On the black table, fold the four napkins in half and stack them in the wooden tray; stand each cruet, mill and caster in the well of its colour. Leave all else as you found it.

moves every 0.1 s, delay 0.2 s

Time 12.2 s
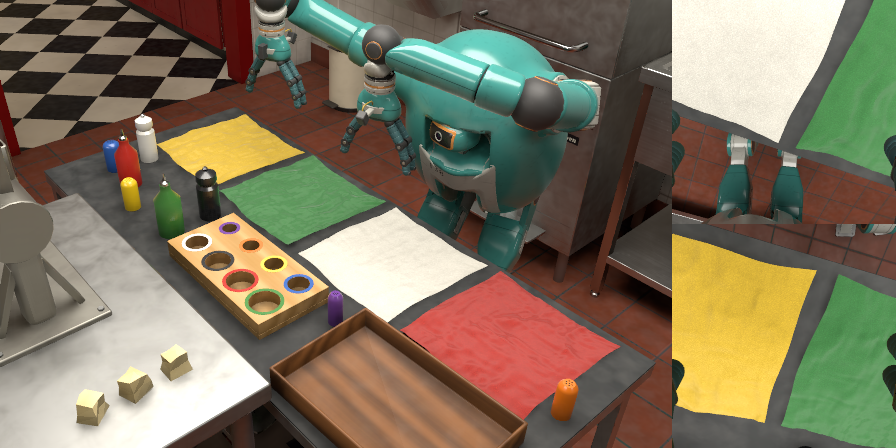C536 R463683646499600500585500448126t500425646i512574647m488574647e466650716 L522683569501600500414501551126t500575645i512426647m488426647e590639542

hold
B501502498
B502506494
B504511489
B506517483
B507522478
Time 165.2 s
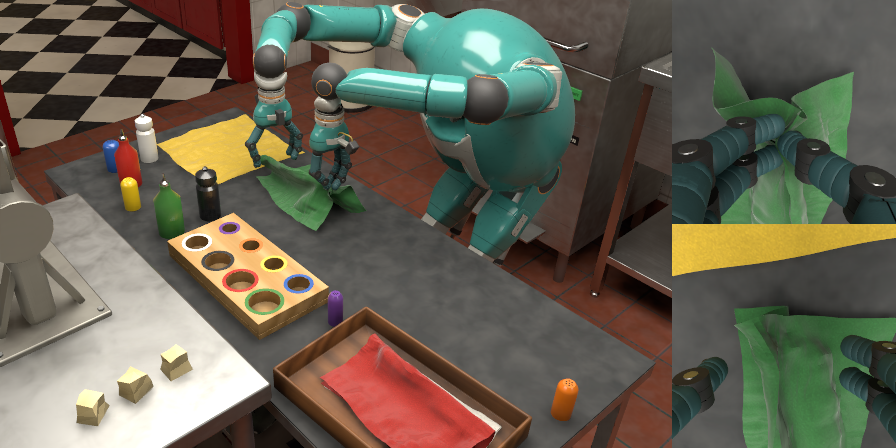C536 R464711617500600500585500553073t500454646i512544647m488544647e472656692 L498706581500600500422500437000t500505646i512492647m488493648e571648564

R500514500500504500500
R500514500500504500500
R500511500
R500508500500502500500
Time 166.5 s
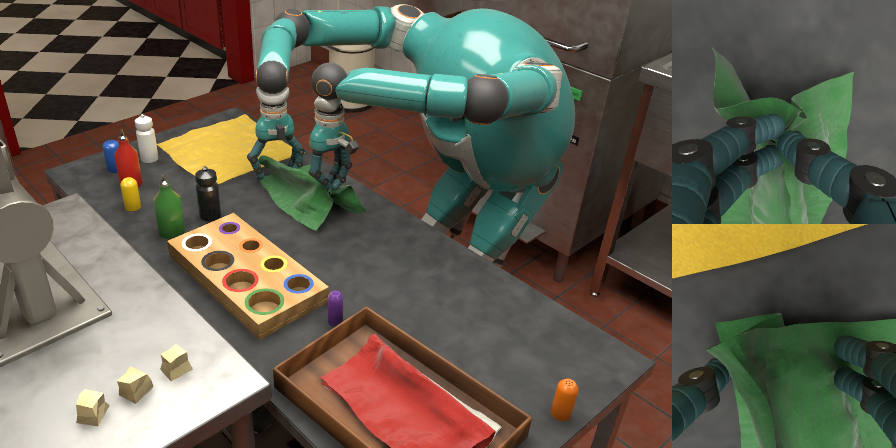C536 R465720617500600500589500545063t500459646i512540647m488540647e471661692 L498706581500600500422500437000t500505646i512492647m488493648e571648564

R503500501t500505500i500495500m500495500
R503500501t500505500i500495500m500495500
R503500501t500505500i500495500m500495500
R503500501t500505500i500495500m500495500
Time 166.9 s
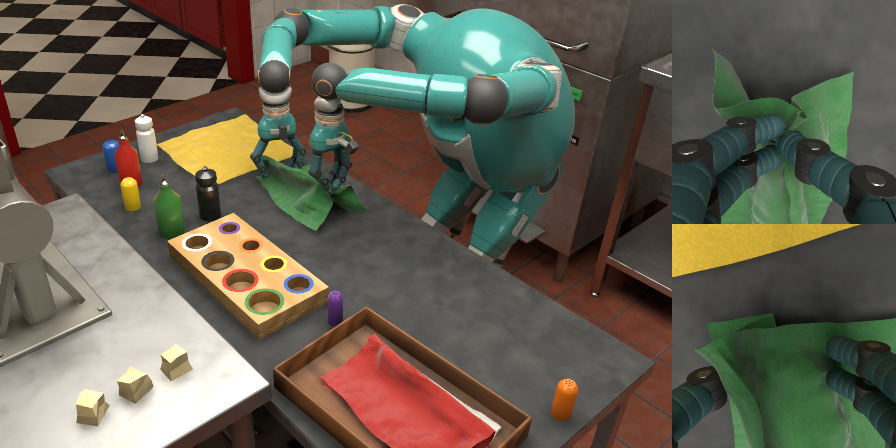C536 R466720618500600500589500545052t500465646i512534647m488534647e471661693 L498706581500600500422500437000t500505646i512492647m488493648e571648564

R503500501t500505500i500495500m500495500
R503500502t500505500i500495500m500495500
R503500502t500505500i500495500m500495500
R503500501t500506500i500495500m500495500
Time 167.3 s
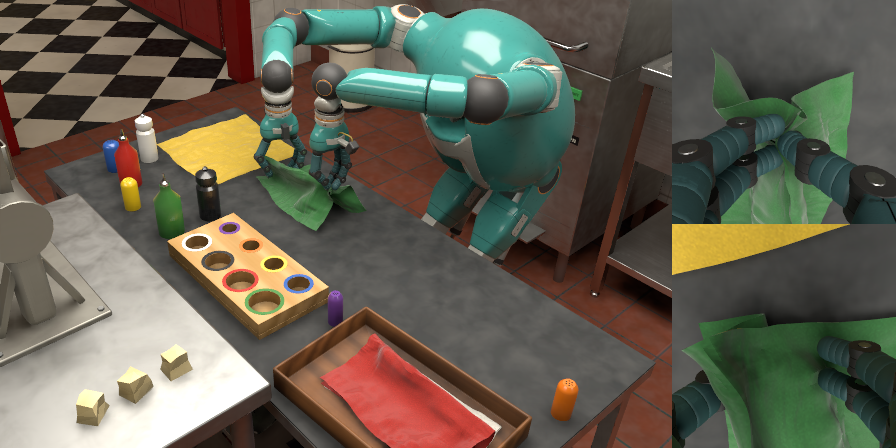C536 R468720618500600500589500545041t500471646i512529647m488529647e470660693 L498706581500600500422500437000t500505646i512492647m488493648e571648564

R502500501t500505500i500495500m500495500
R502500501t500505500i500495500m500495500
R503500502t500505500i500495500m500495500
R503500502t500505500i500495500m500495500
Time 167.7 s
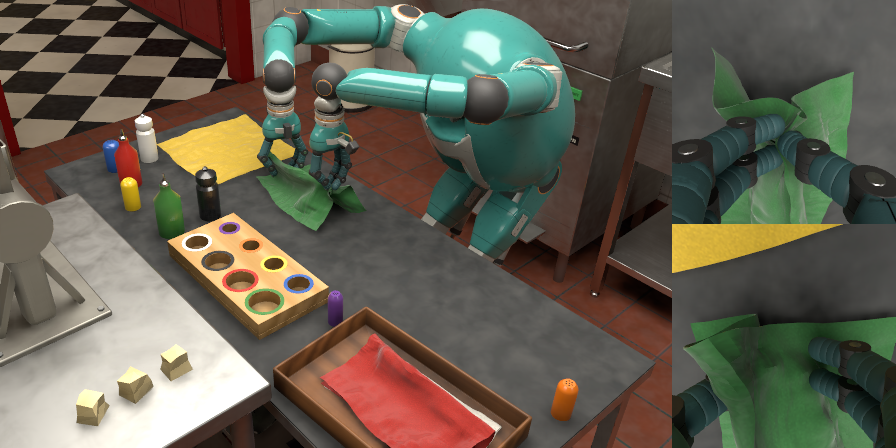C536 R469720619500600500589500545029t500477646i512523647m488523647e470660694 L498706581500600500422500437000t500505646i512492647m488493648e571648564

R503500501t500505500i500495500m500495500
R503500501t500505500i500495500m500495500
R503500501t500505500i500495500m500495500
R503500502t500505500i500495500m500495500
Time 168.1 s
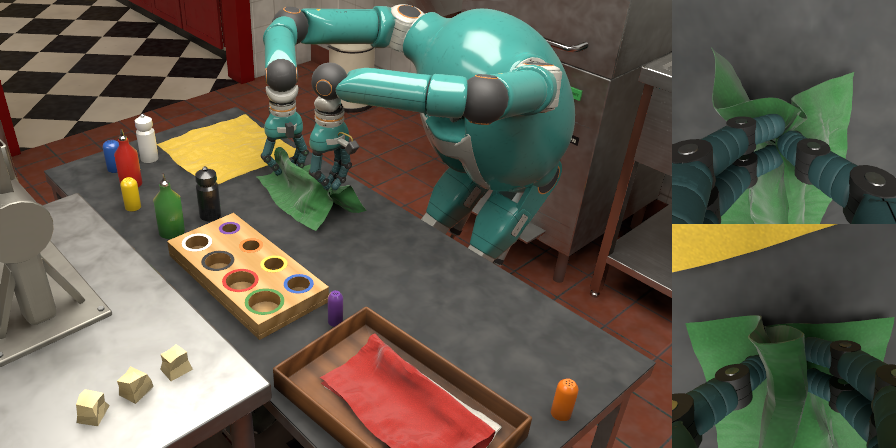C536 R470720620500600500589500545018t500483646i512517647m488518647e470660694 L498706581500600500422500437000t500505646i512492647m488493648e571648564

R503500502t500505500i500495500m500494500
R503500501t500505500i500495500m500494500
Rt500505500i500495500m500494500
Rt500505500i500495500m500494500
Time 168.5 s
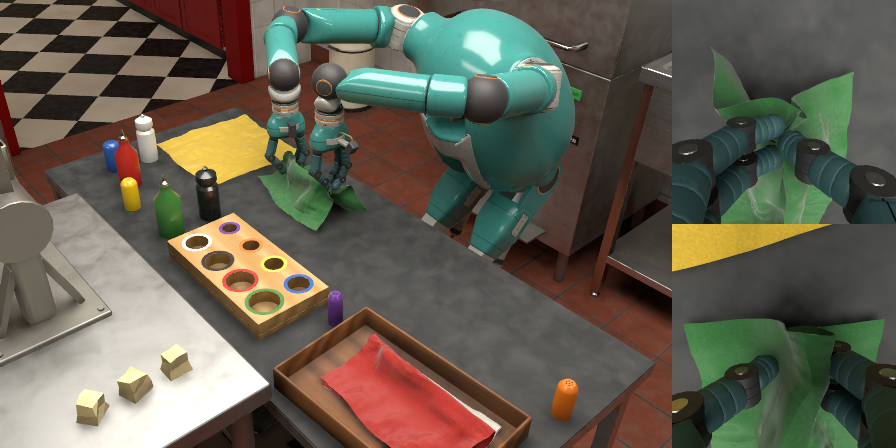C536 R471720620500600500589500545006t500488646i512512647m488512647e470660695 L498706581500600500422500437000t500505646i512492647m488493648e571648564

Rt500505500i500495500m500494500
Rt500506500i500494500m500494500
Rt500506499i500494499m500493499
Rt500506499i500493499
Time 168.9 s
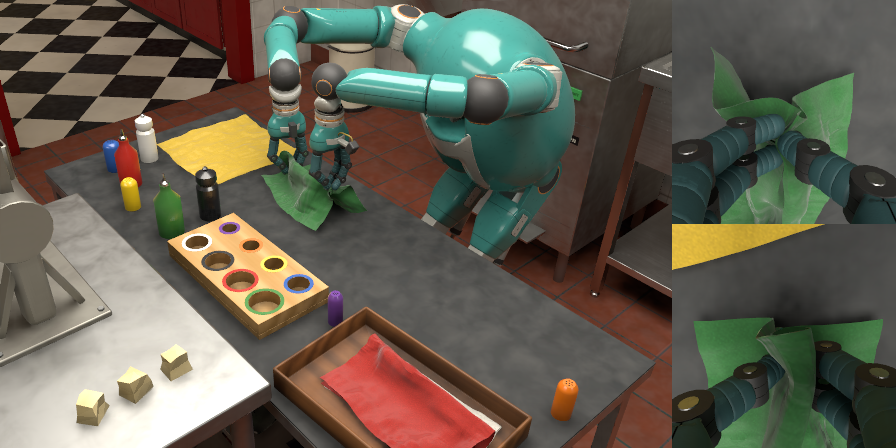C536 R472720620500600500589500545000t500493646i512507647m488507648e470660695 L498706581500600500422500437000t500505646i512492647m488493648e571648564

Rt500508496i500494497m500492496
Rt500514493i500490495m500488494
Rt500518491i500487494m500485493
Ri500487494
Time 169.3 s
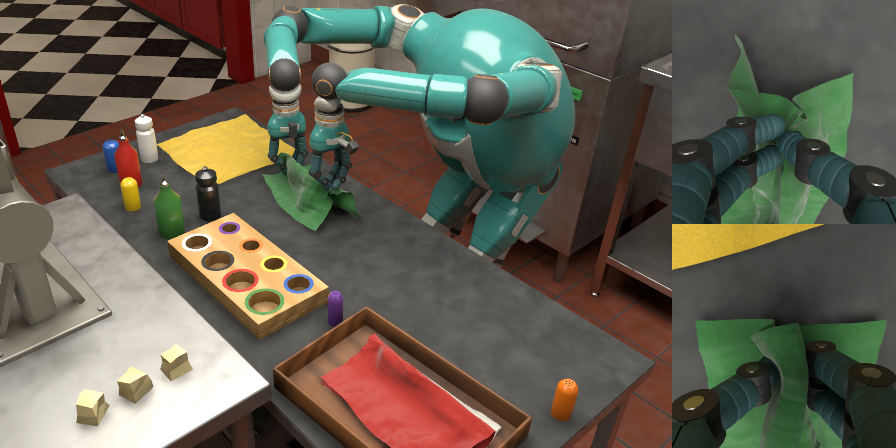C536 R472719620500600500589500545000t500493647i512505648m488506648e470660695 L498706581500600500422500437000t500505645i512492647m488493648e571648564

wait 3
Lt500495498i500503499m500504498
L500499500t500516503i500485502m500485502
Lt500536503i500466502m500463501
L500498500t500548500i500460501m500457500
Lt500537498i500469499
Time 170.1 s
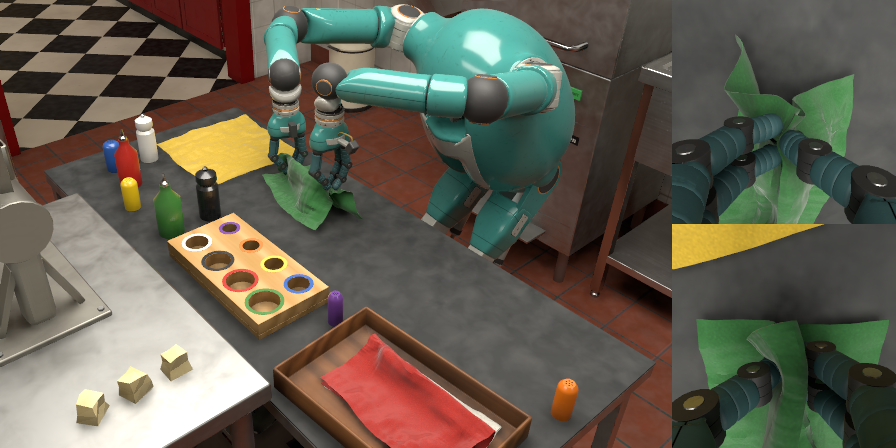C536 R472720620500600500589500545000t500494647i512505647m488505648e470660695 L498706581500600500422500437006t500510647i512487648m488488648e571648564

L500499500t500523497i500478497m500479497
L500499501t500510498
hold
hold
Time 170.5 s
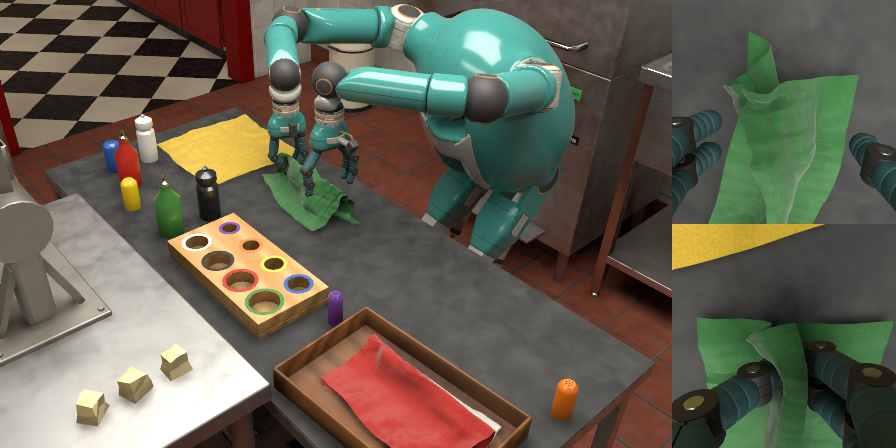C536 R472720620500600500589500545000t500494647i512505647m488505648e470660695 L498706581500600500422500437088t500554646i512450648m488449648e571648564

L501500500
Li500499500
hold
hold
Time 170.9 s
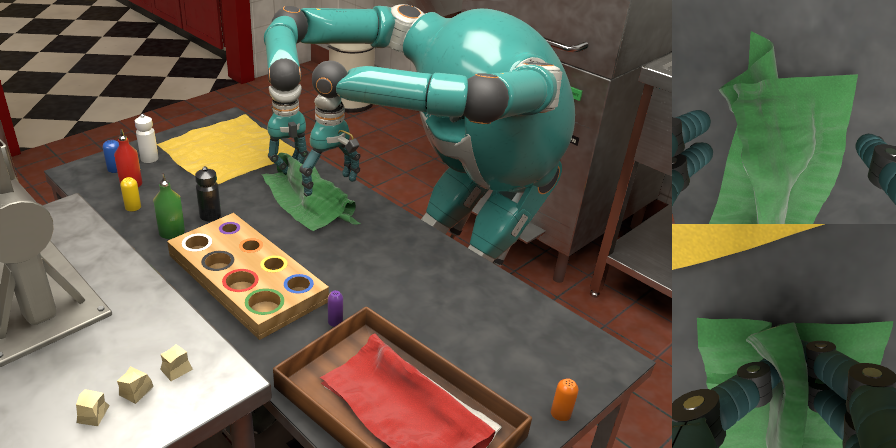C536 R472720620500600500589500545000t500494647i512505647m488505648e470660695 L498705581500600500422500437094t500556646i512445647m488445647e571647564

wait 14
L503505503
L505511505
L506515505
L505516505
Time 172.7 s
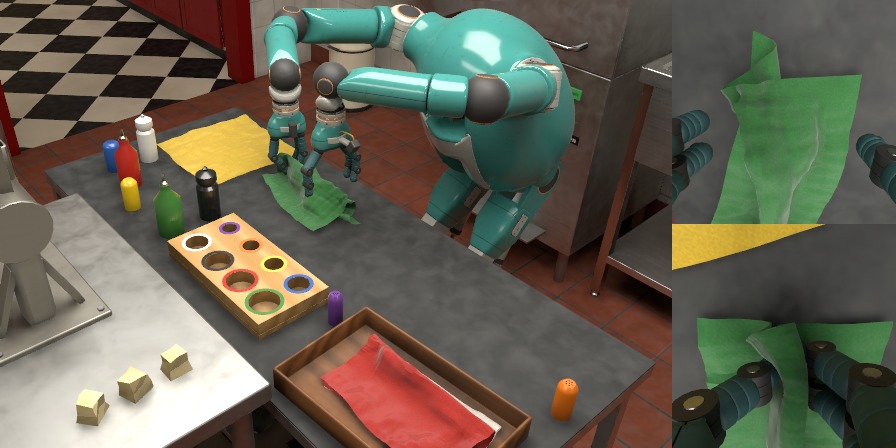C536 R472720620500600500589500545000t500494647i512505647m488505648e470660695 L499707582500600500422500437095t500556646i512445647m488445647e571648563

L505517504e502502498
L504517503e501504498
L502516502e501505498
L501515501t500495500i500504500m500504500
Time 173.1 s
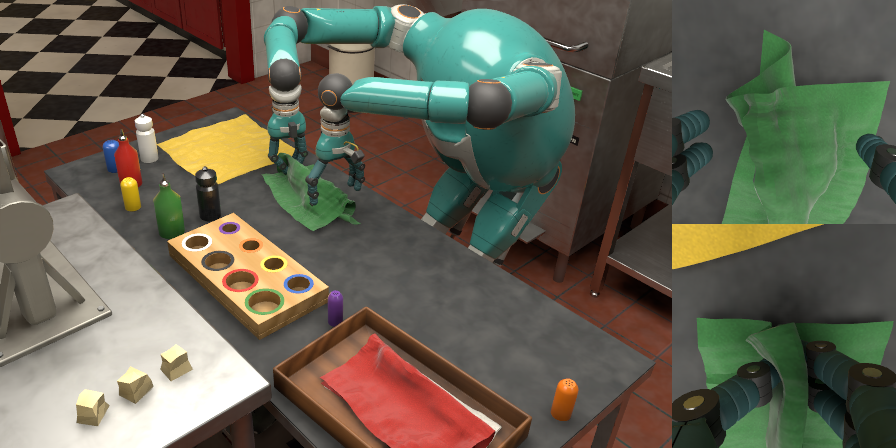C536 R472720620500600500589500545000t500494647i512505647m488505648e470660695 L501714584500600500422500437095t500556646i512445647m488445647e572649562

L500511501i500505500m500505500
L500508500
L500505500i500505500m500505500
L500503500t500498500i500505500m500505500
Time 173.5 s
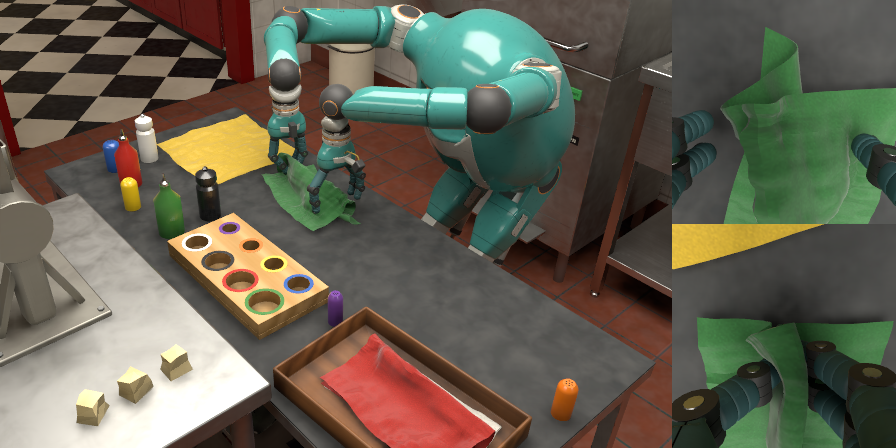C536 R472720620500600500589500545000t500494647i512505647m488505648e470660695 L501719584500600500422500437088t500552646i512448647m488448647e572652561

Li500505500m500505500
Lt500497500i500505500m500505500
Lt500497500i500505500m500505500
Lt500496500i500505500m500505500
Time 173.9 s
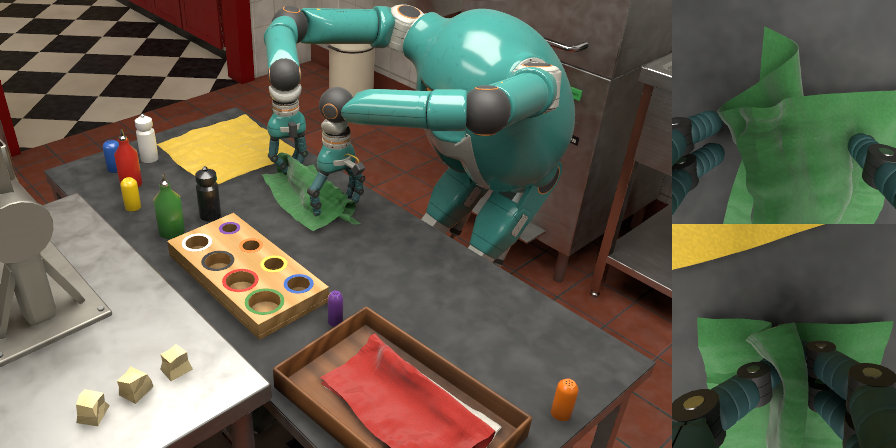C536 R472719620500600500589500545000t500494647i512505647m488505648e470660695 L501721584500600500422500437080t500551646i512453647m488453647e572652561

Lt500496500i500505500m500505500
Li500505500m500505500
Lt500497500i500505500m500505500
Lt500496500i500505500m500505500
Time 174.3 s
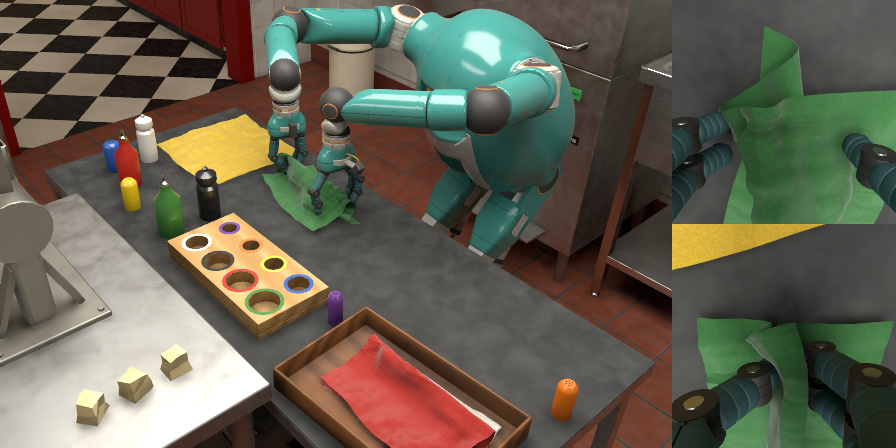C536 R472720620500600500589500545000t500494647i512505647m488505648e470660695 L501721584500600500422500437071t500546645i512459647m488459647e572652561

Lt500495500i500505500m500505500
L499500499t500495500i500505500m500505500
Lt500495500i500505500m500505500
Lt500495500i500505500m500505500
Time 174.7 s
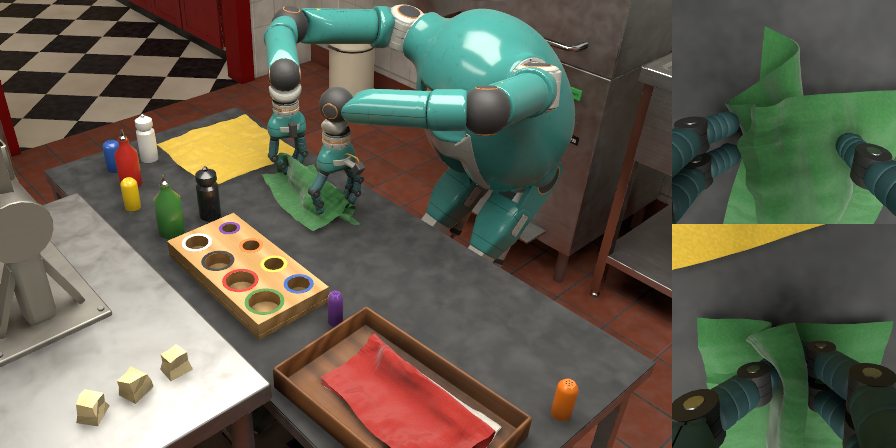C536 R472720620500600500589500545000t500494647i512505647m488505648e470660695 L501721584500600500422500437061t500542645i512464647m488464647e572652561

Lt500495500i500505500m500505500
Lt500495500i500505500m500505500
Lt500495500i500505500m500505500
Lt500495500i500505500m500505500
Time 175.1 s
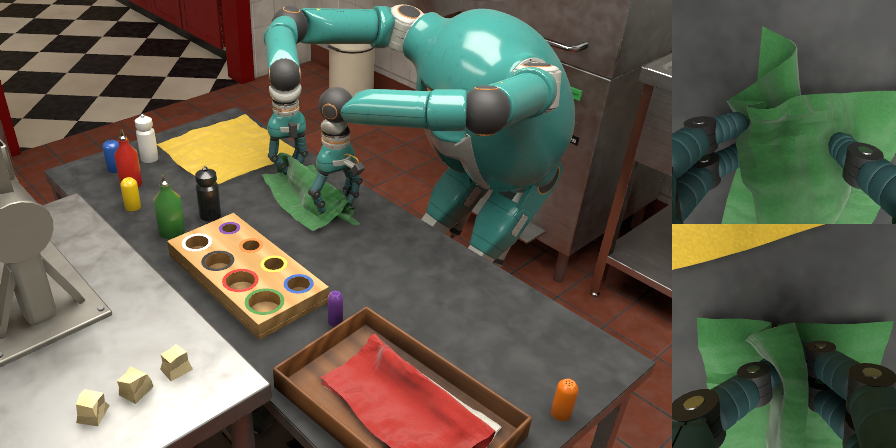C536 R472720620500600500589500545000t500494647i512505647m488505648e470660695 L501721584500600500422500437050t500536646i512469647m488470647e572652561

Lt500495500i500505500m500505500
Lt500495500i500505500m500505500
Lt500495500i500505500m500505500
L499500500t500495500i500505500m500505500
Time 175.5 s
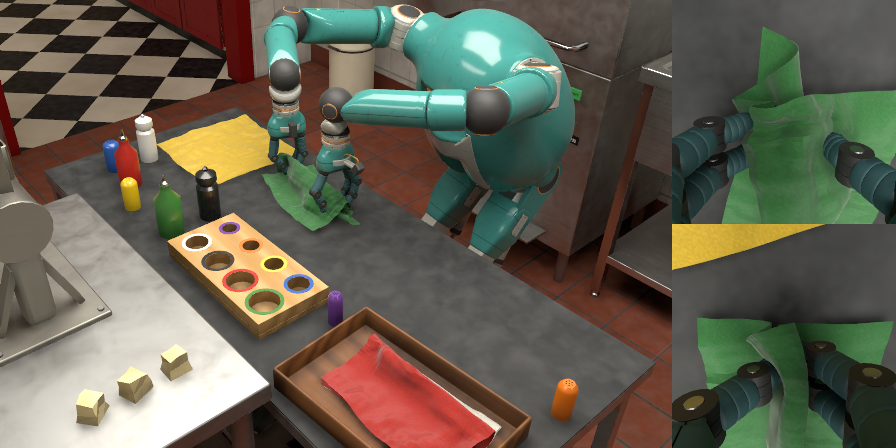C536 R472720620500600500589500545000t500494647i512505647m488505648e470660695 L501721584500600500422500437039t500531646i512475647m488475647e572652561

Lt500495500i500505500m500505500
Lt500495500i500505500m500505500
Lt500495500i500505500m500505500
Lt500495500i500505500m500505500
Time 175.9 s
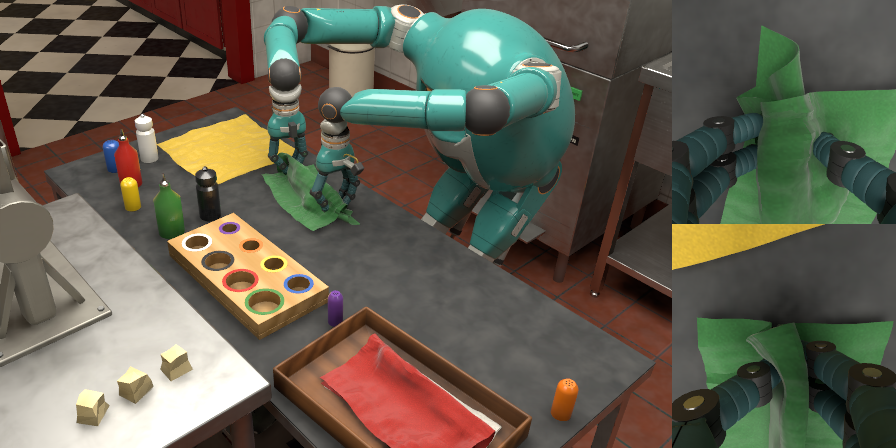C536 R472720620500600500589500545000t500494647i512505647m488505648e470660695 L501721584500600500422500437027t500525646i512481647m488481647e572652561

Lt500495500i500505500m500505500
Lt500495500i500505500m500505500
Lt500495500i500505500m500505500
Lt500495500i500505500m500505500
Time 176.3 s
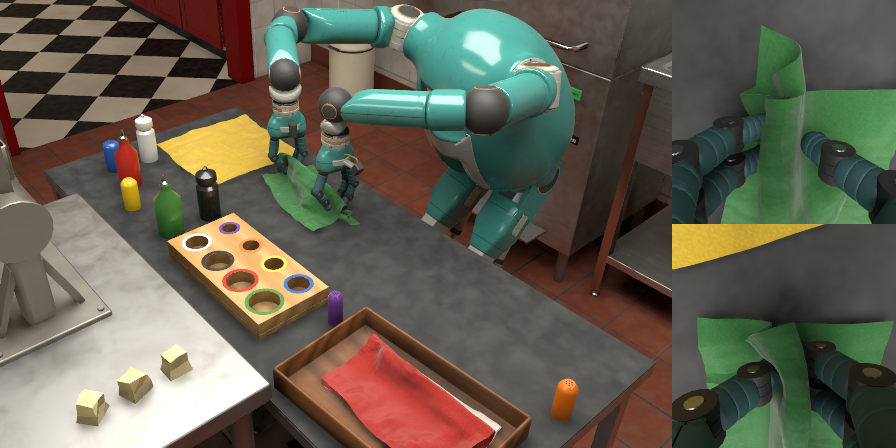C536 R472720620500600500589500545000t500494647i512505647m488505648e470660695 L501721584500600500422500437016t500519646i512486647m488486647e572652561

Lt500495500i500505500m500505500
Lt500495500i500506500m500506500
Lt500495500i500506500m500506500
Lt500495500i500506500m500506500
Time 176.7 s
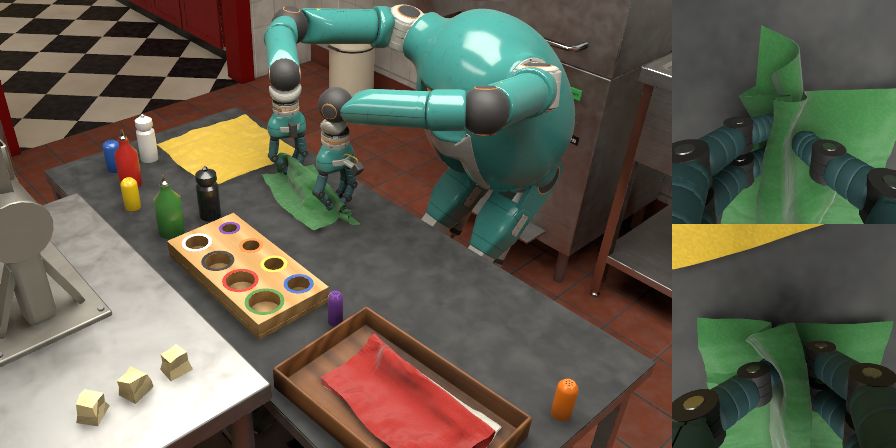C536 R472720620500600500589500545000t500494647i512505647m488505648e470660695 L501721584500600500422500437005t500513646i512491647m488492647e572652561

Lt500495500i500506500m500506500
Lt500494499i500505499
Lt500497498i500504498m500504498
Lt500491496i500508496m500508496
